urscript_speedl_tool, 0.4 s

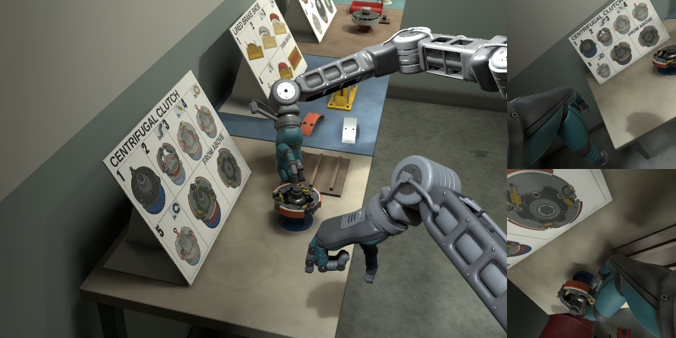R 94 731 1077, 17 8 -98, -1 100 8, 22, tips 15 21 124, 15 73 126, 7 43 74, -10 40 66. L 143 642 686, 0 100 0, 97 0 -24, 56, tips 15 2 124, 15 -95 126, 6 -44 74, -10 -40 66. Base. Camera 802, 0 55 84, 100 -1 0

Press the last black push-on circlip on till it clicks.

speedl(in_tool([0.001, 0.005, 0.003, 0.00, 0.00, 0.00]), a=5) # right
rq_move(208) # right
set_thumb([0.000, 0.000, 0.000]) # right
set_index([-0.001, -0.003, 0.001]) # right
set_middle([0.000, 0.000, 0.000]) # right
set_ring([0.000, 0.000, 0.000]) # right
speedl(in_tool([0.000, 0.000, 0.000, 0.00, 0.00, 0.00]), a=5) # left
rq_move(106) # left
set_thumb([0.000, 0.000, 0.000]) # left
set_index([0.000, 0.000, 0.000]) # left
set_middle([0.000, 0.000, 0.000]) # left
set_ring([0.000, 0.000, 0.000]) # left
set_base([0.000, 0.000, 0.000])
